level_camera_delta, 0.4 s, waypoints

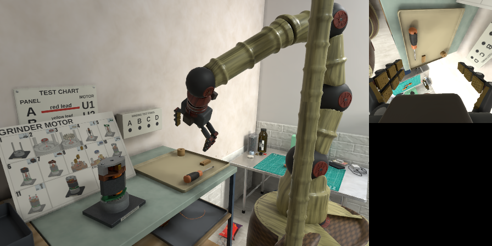R 28 235 815, -6 74 67, -75 -48 46, 132. Camera 440, 0 22 97, 100 0 0

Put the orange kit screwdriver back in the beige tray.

done
